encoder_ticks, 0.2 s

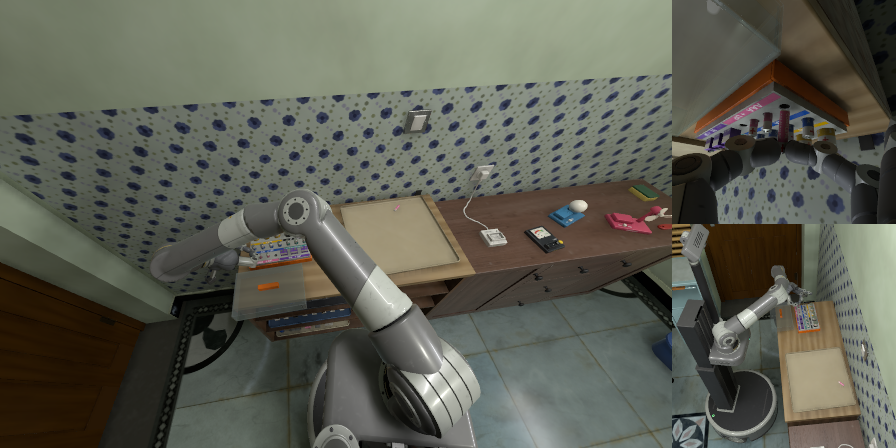R joints -37 73 60 79 131 -125 -84, 439 511 927, 58 -38 -72, 55 84 0, 3, tips 0 -15 158, 30 112 167, 0 11 160, -30 116 164. Torso joints 788. Base. Camera 16 162 1651, 62 4 -78, 7 -100 0
1629,2876,2734,2942,3537,622,1094,3,0,-15,158,30,112,167,0,11,160,-30,116,164,788,0,0,2048

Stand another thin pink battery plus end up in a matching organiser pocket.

1628,2881,2732,2941,3530,626,1093,0,0,-14,158,30,120,162,0,9,158,-30,119,161,788,0,0,2048
